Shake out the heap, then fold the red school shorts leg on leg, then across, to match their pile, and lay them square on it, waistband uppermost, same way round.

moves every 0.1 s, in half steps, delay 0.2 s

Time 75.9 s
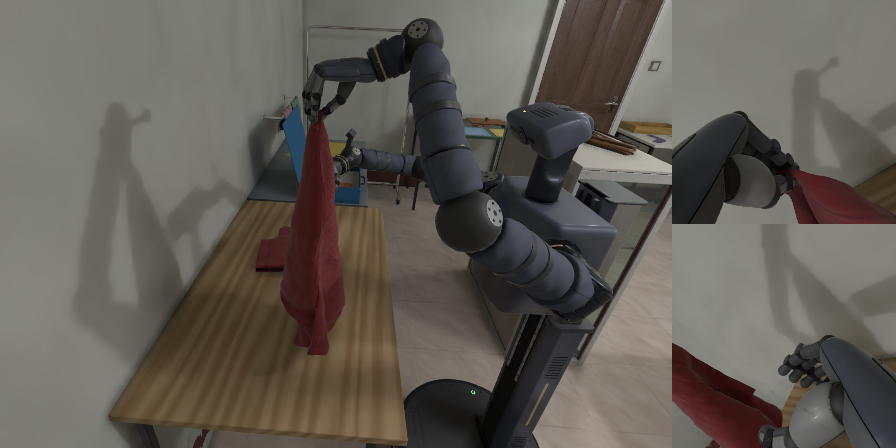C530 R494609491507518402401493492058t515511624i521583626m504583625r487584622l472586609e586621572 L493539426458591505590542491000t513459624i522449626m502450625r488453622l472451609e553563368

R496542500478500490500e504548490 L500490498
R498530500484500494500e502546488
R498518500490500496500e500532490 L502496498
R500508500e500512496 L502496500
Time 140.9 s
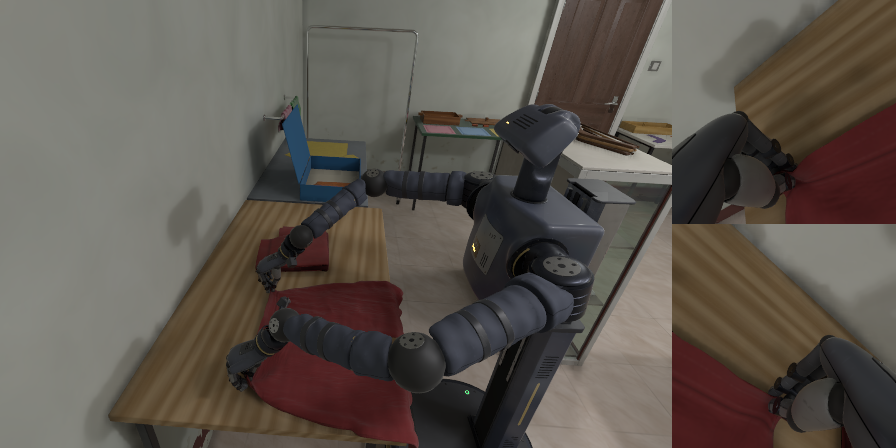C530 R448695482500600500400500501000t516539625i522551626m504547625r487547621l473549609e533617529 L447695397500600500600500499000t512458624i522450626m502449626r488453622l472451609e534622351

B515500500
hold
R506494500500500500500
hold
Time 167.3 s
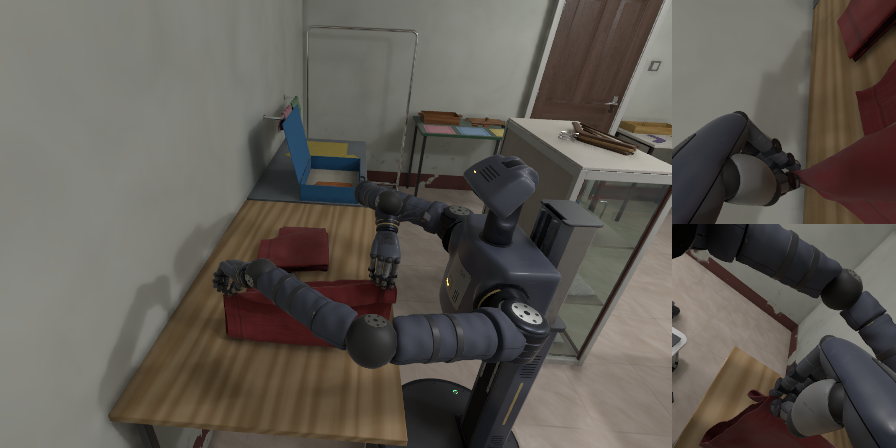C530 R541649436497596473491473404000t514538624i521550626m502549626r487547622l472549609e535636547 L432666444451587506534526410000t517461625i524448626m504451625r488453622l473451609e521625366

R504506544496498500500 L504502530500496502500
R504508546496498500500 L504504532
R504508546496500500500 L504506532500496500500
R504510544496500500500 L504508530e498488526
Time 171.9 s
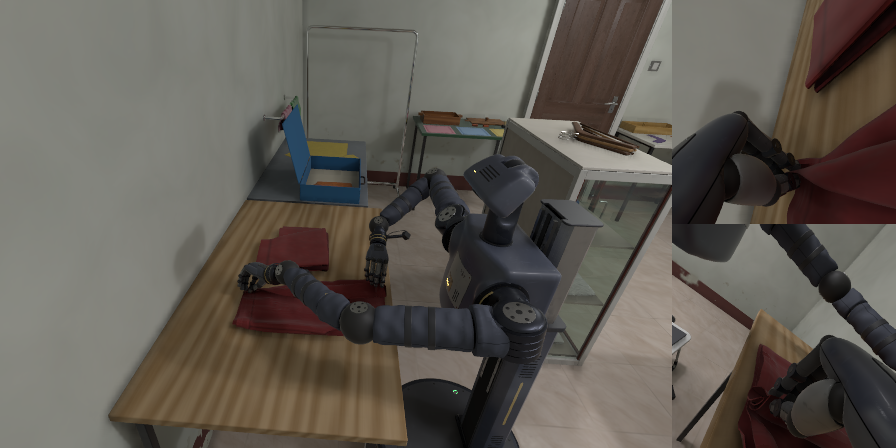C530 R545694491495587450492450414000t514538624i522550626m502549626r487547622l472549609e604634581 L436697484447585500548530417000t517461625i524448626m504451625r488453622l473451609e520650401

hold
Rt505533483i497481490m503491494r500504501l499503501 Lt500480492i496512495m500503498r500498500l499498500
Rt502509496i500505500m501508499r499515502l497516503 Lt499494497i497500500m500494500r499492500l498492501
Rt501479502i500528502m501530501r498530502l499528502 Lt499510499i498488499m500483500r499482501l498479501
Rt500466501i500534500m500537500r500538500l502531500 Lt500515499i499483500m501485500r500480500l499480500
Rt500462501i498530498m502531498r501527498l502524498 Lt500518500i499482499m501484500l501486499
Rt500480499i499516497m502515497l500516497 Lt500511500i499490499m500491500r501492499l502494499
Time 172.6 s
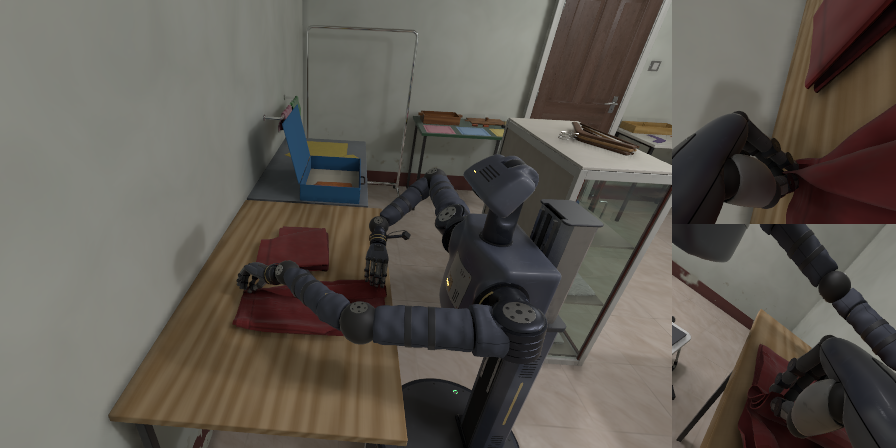C530 R545694491495587450492450414018t515533624i522565627m502566627r486568624l470569612e604634581 L436697484447585500548530417006t515463624i521443626m504441625r487441622l471438611e520650400

Ri499506499m502504499r501504498l501508498 Lt500504500i500497499m500495500
hold
Rt500501500 Lt500499500
hold
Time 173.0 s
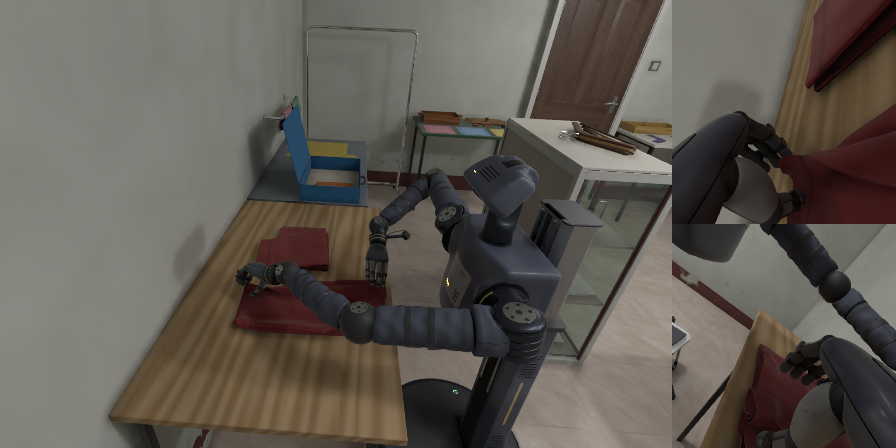C530 R545694491495587450492450414069t515505624i521588625m504588625r487588622l472590609e604634581 L436697484447585500548530417032t515477624i521430625m504430625r488430621l472428609e520650400

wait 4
R500496500502500500500 L500498502
R500492500506500500500 L498498506
R500484500512498500500 L498494512502500500500
R500476498518498498500 L498492518
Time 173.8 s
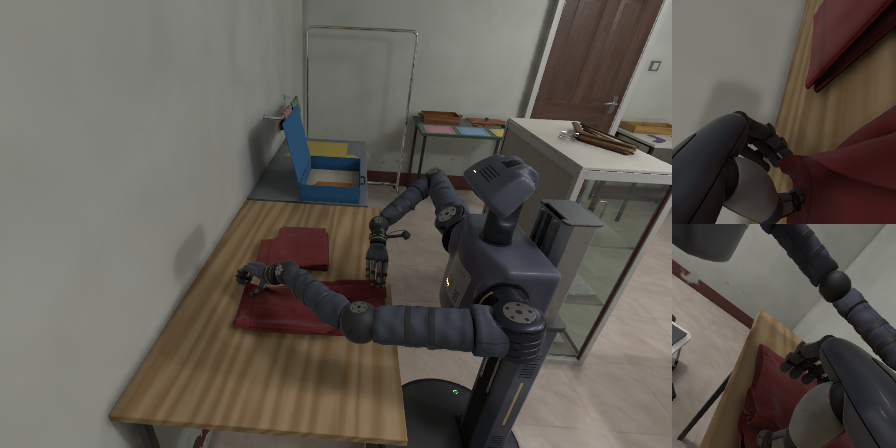C530 R545693492495588452492452413068t515506624i521588625m504588625r488589621l472590609e604634581 L436697484447585500548530417031t515476624i521430625m504430625r488429621l473428609e520650401

R498472498522498498500 L498488518
R496474496526498498500 L498484514500498502500
R488478492528496498500 L500480508
R482482486528498498500 L500478500
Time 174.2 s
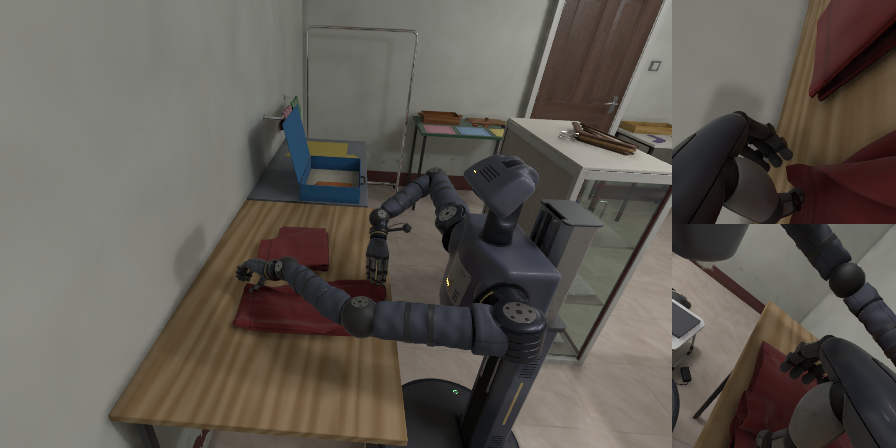C530 R545688492497594467493466406068t515506624i521588625m504588625r488589621l472590609e603634581 L435695488447585501548531418031t515476624i521430625m504430625r488429621l473428609e521649405

R470486480526498498500 L502474496
R462488474526498498500 L506470496
R456490472526500498500 L508468496
R456490472528500498500 L508468496
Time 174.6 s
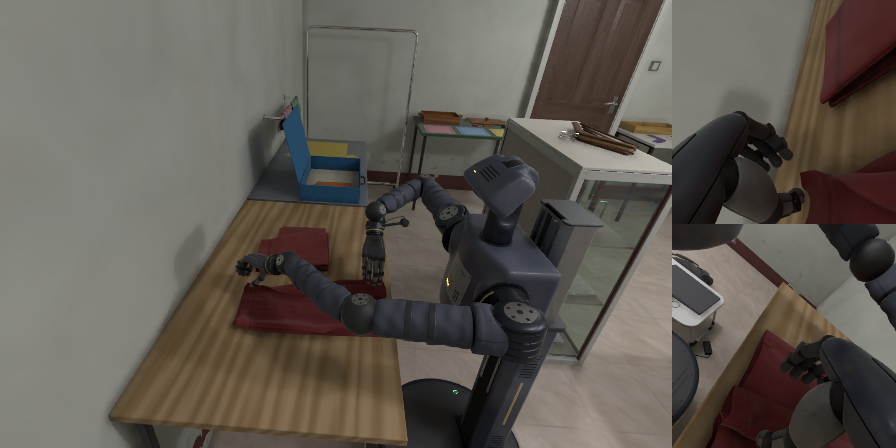C530 R539685489499599486495486401068t515506624i521588625m504588625r488589621l472590609e588645580 L436689488447585500548531418031t515476624i521430625m504430625r488429621l473428609e520647404

R462492474528498498500 L510470494e496478482
R468496478526498500500 L512474494502500498500e494478484
R476498486518500500500 L512478492502494492500
R482500490512500500500 L514482488504486484500
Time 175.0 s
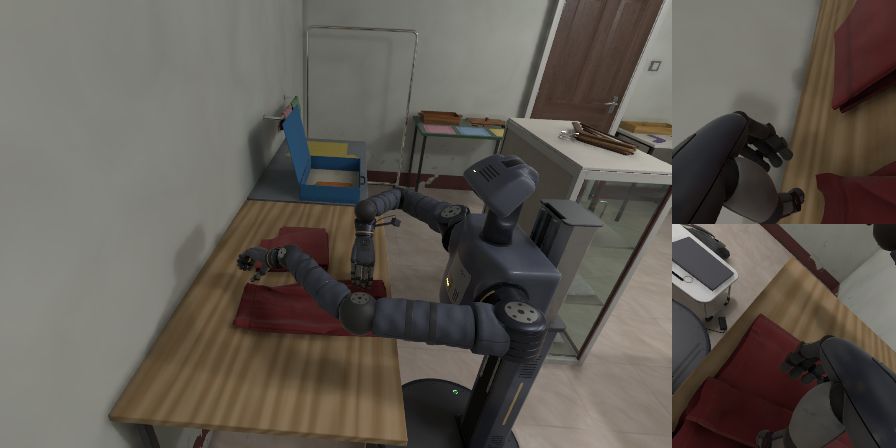C530 R531684484500600506496506400068t515506624i521588625m504588625r488589621l472590609e567653572 L438683487447585501548531418031t515476624i521430625m504430625r488429621l473428609e519642400

R484500492508500500500 L518482484506482482500
R484502494508500500500 L522484478504482482500
R484502494508500500500 L526484470504484482500
R486504492506500500500 L530484466504484482500
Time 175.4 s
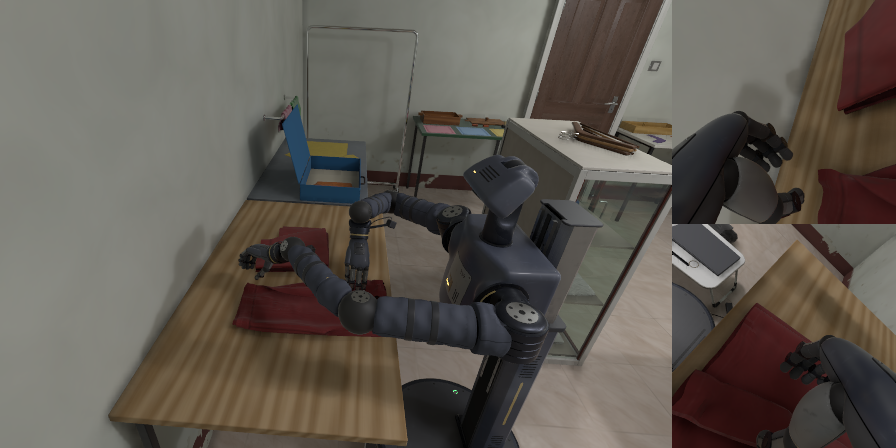C530 R527684483501599514496514401068t515506624i521588625m504588625r488589621l472590609e559654568 L442679483458591498561527425031t515476624i521430625m504430625r488429621l473428609e519639397

R486504494506500500500 L534486460504484482500
R486504494508500500500 L538486456506482480500
R488506494508500500500 L542488450506482480500
R490508494508500500500 L544488448504484482500e502484446
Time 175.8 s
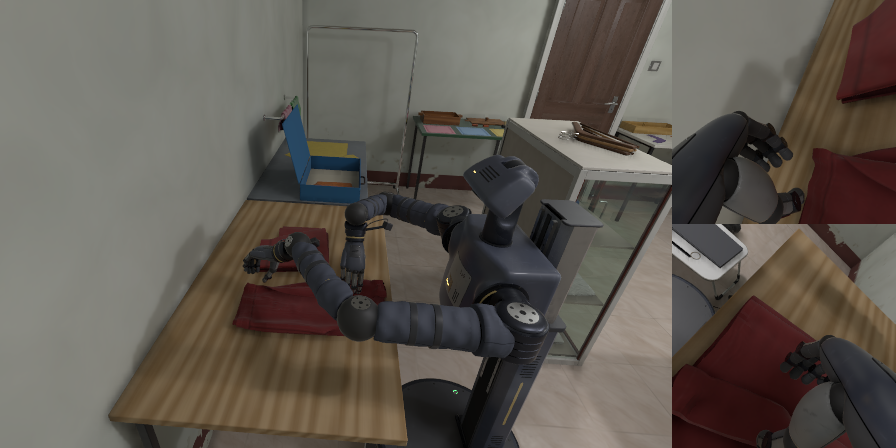C530 R524685482501598519496519402068t515506624i521588625m504588625r488589621l472590609e554654564 L450676475471596497573520435031t515476624i521430625m504430625r488429621l473428609e518637388

R490510496508500500500 L548490444504484482500e503484442
R492510496508500500500 L551490440504484480500e507486436
R494512496508500500500 L555494434504484480500
R494512496506500500500 L555494432504484480500
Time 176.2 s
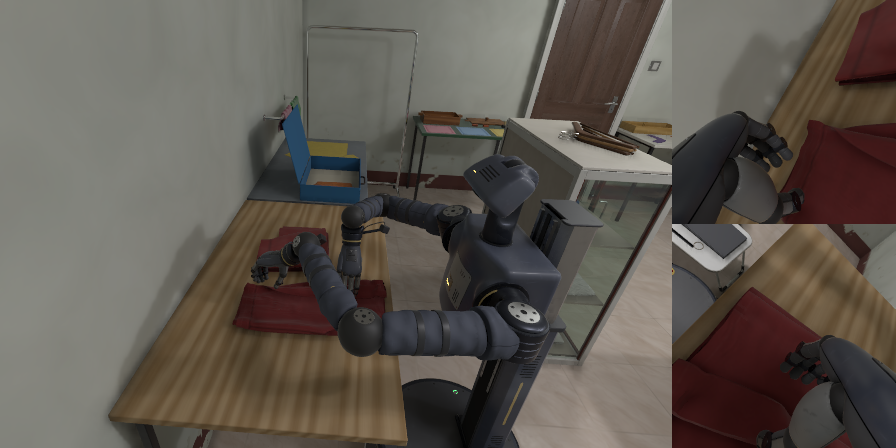C530 R521687481502597526496526403068t515506624i521588625m504588625r488589621l472590609e551654561 L462674461486599498584511446031t515476624i521430625m504430625r488429621l473428609e519634375

R496512498506500500500 L551496438504484482500
R498512500506500500500 L546498446504486486500
R500510500 L534498460502492490500
R500506498502500502500 L522500474500496492500
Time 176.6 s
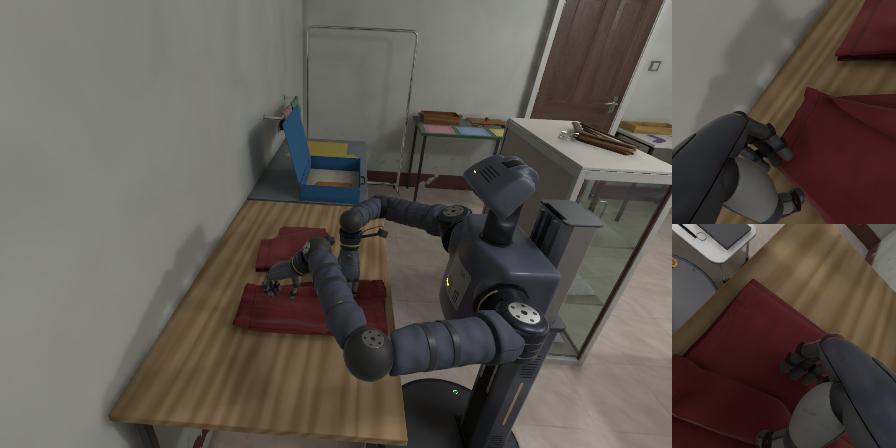C530 R521690481502595530496530405068t515506624i521588625m504588625r488589621l472590609e549655560 L473673448497600500590503456031t515476624i521430625m504430625r488429621l473428609e522634361

hold
R500500500 L502500498500498498500
hold
hold
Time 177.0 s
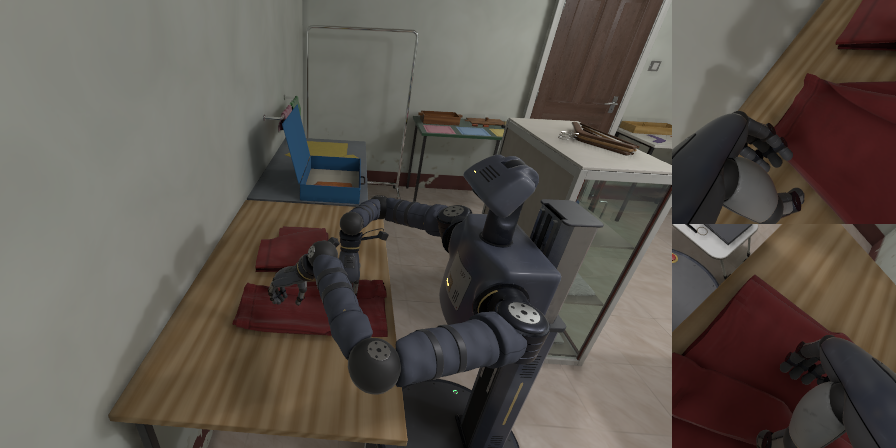C530 R521690481501595530496530405068t515506624i521588625m504588625r488589621l472590609e548656559 L475674446500600500590501457031t515476624i521430625m504430625r488429621l473428609e523634358

R502502500
R502506502
R506512506
R508516508
R510518512
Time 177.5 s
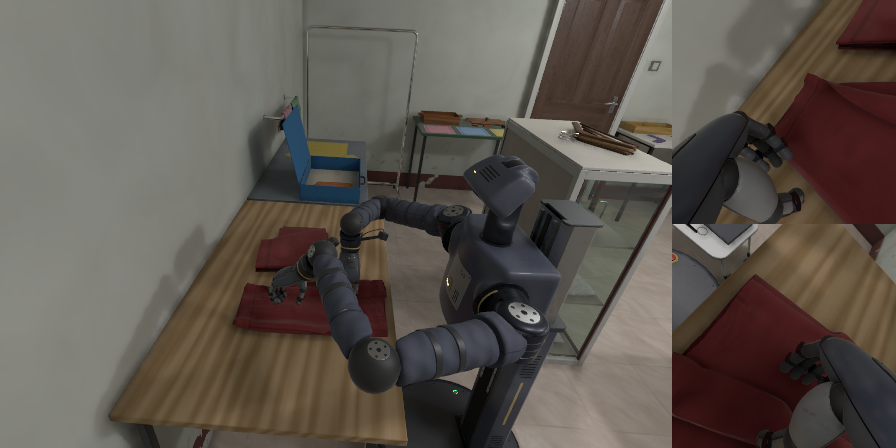C530 R521691481501595530496530405068t515506624i521588625m504588625r488589621l472590609e549656560 L475673446500600500591500458031t515476624i521430625m504430625r488429621l473428609e523634358

R508516514502500498500
R506510516
R502506518
R502502520
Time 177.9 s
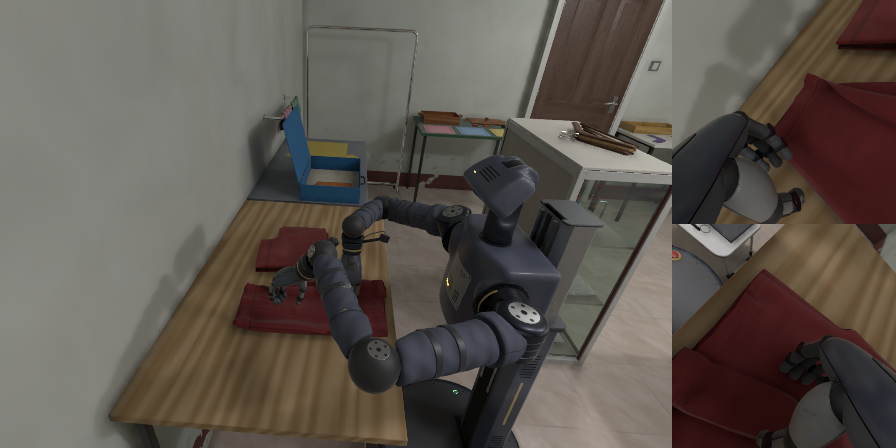C530 R523695484502595531496531405068t515506624i521588625m504588625r488589621l472590609e552657562 L475673446500600500591500458031t515476624i521430625m504430625r488429621l473428609e523634358

R502500522
R500500524
R500500526
R500500526
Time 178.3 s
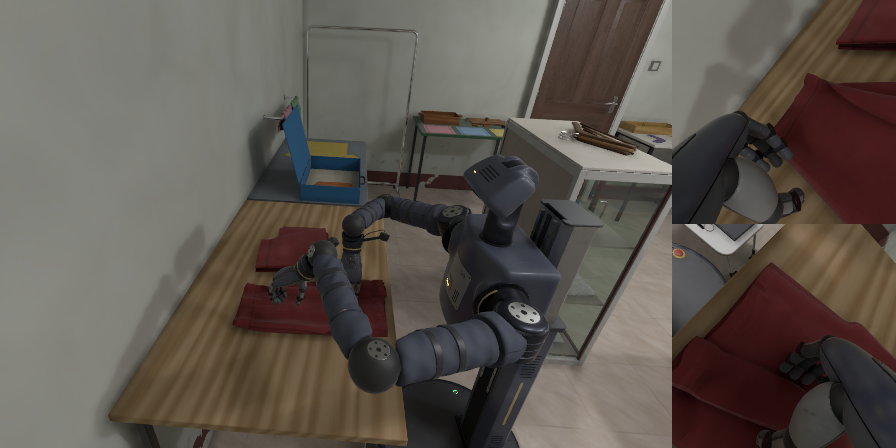C530 R523695489502595531496531405068t515506624i521588625m504588625r488589621l472590609e556656565 L475673446500600500591500458031t515476624i521430625m504430625r488429621l473428609e523634358

R500498526
R500498524
R500496522
R500492520
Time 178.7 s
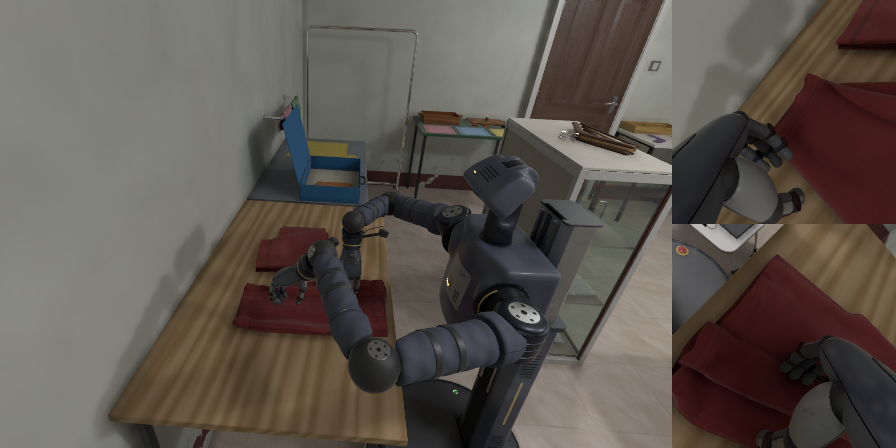C530 R523695494502595531496531405068t515506624i521588625m504588625r488589621l472590609e561655568 L475673446500600500591500458031t515476624i521430625m504430625r488429621l473428609e523634358

R502486518
R502482518
R502480518
R500480518
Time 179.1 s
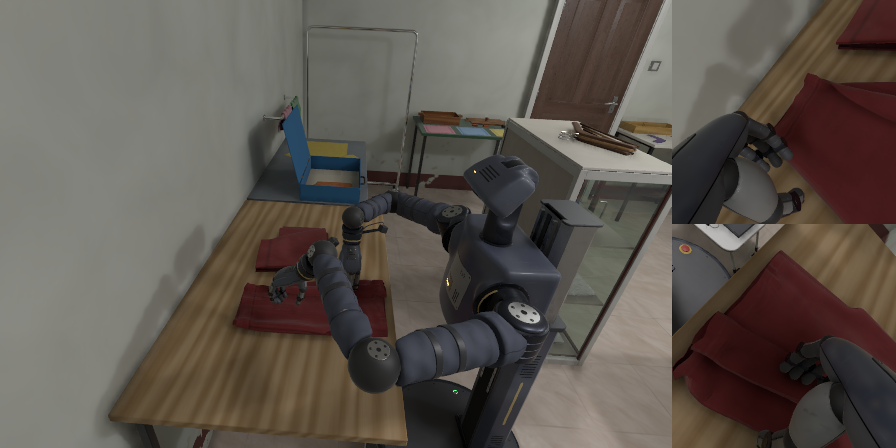C530 R523693498502595531496531405068t515506624i521588625m504588625r488589621l472590609e564653571 L475673446500600500591500458031t515476624i521430625m504430625r488429621l473428609e523634358

R500482518
R502484518
R502488520
R502492522
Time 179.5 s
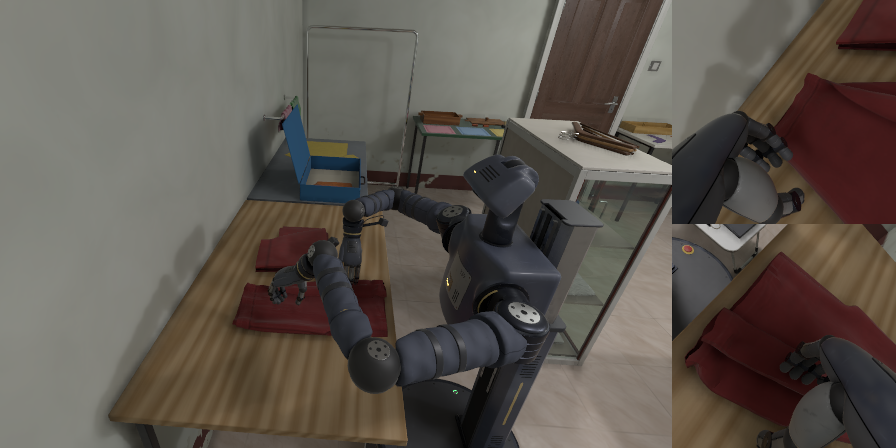C530 R523689502502595531496531405068t515506624i521588625m504588625r488589621l472590609e567651572 L475673446500600500591500458031t515476624i521430625m504430625r488429621l473428609e523634358

R500496522
R500500522
R502502524
R502502524
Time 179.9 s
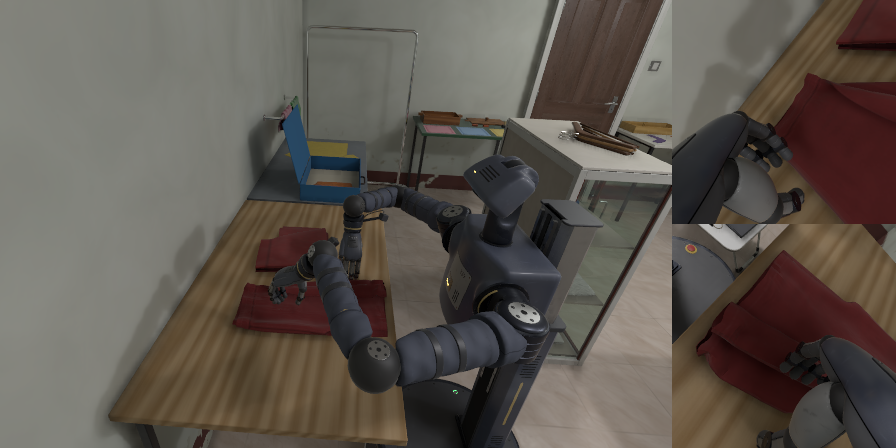C530 R524688507502595531496531405068t515506624i521588625m504588625r488589621l472590609e570649574 L475673446500600500591500458031t515476624i521430625m504430625r488429621l473428609e523634358

R500502524
R500504524
R500506524
R502508522
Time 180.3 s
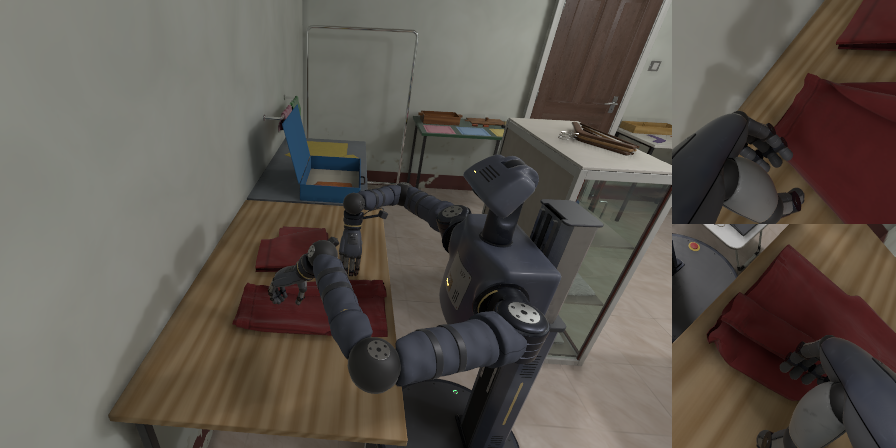C530 R524688512502595531496531405068t515506624i521588625m504588625r488589621l472590609e575648576 L475673446500600500591500458031t515476624i521430625m504430625r488429621l473428609e523634358

R502510522
R502510518
R500508516
R500506510
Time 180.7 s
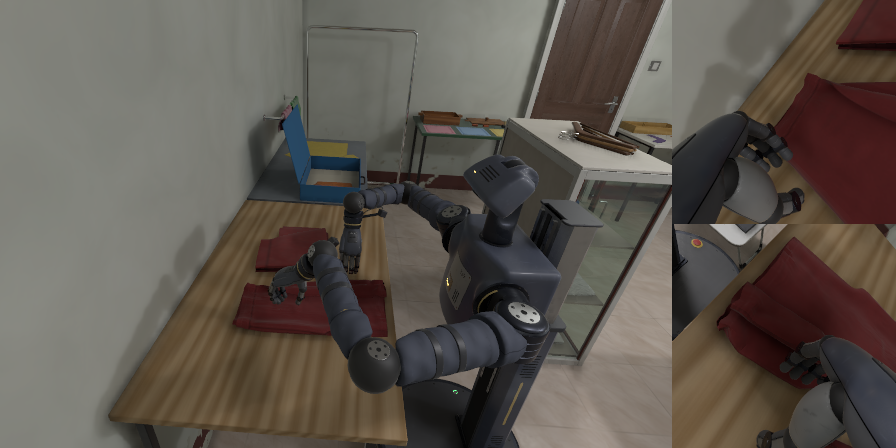C530 R524690517502595531496531405068t515506624i521588625m504588625r488589621l472590609e579647577 L475673446500600500591500458031t515476624i521430625m504430625r488429621l473428609e523634358

R500506506
hold
hold
hold
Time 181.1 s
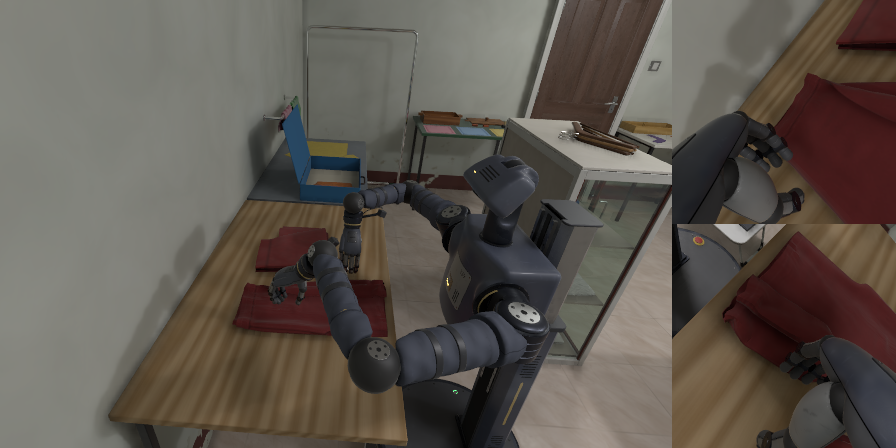C530 R524691519502595531496531405068t515506624i521588625m504588625r488589621l472590609e580647578 L475673446500600500591500458031t515476624i521430625m504430625r488429621l473428609e523634358

R502494496
R502488492502498500500
R502478482504498500500
R502470472506500500500
R500470464506500500500e462498488
